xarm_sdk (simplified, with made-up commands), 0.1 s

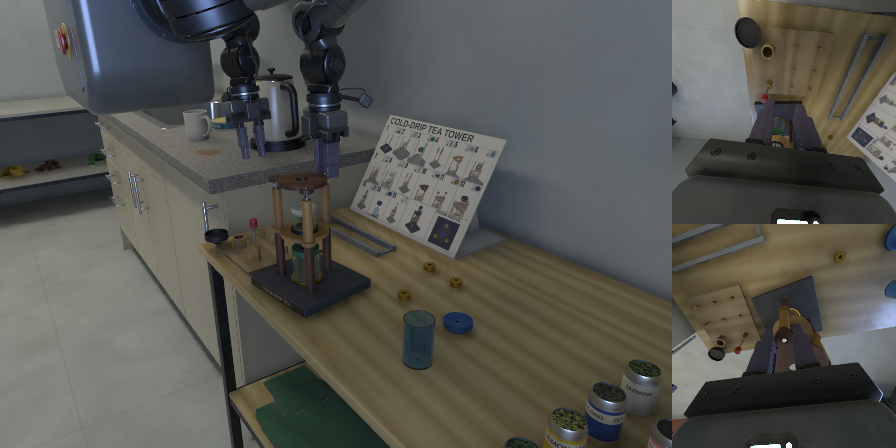R 348 -5 1012, 1 0 -100, -1 -100 -1, 26. L 294 236 1006, -1 -17 -98, 100 -9 0, 28. Base. Camera -192 -880 1312, 50 78 -38, 84 -55 -2
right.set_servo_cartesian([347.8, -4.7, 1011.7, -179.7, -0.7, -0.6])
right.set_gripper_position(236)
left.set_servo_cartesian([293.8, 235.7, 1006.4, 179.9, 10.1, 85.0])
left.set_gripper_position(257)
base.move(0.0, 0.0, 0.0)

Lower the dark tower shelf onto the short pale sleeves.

right.set_servo_cartesian([347.8, -4.7, 1006.7, -179.7, -0.7, -0.6])
right.set_gripper_position(165)
left.set_servo_cartesian([293.9, 235.9, 1006.4, 179.9, 10.1, 85.0])
base.move(0.1, 0.0, 0.0)
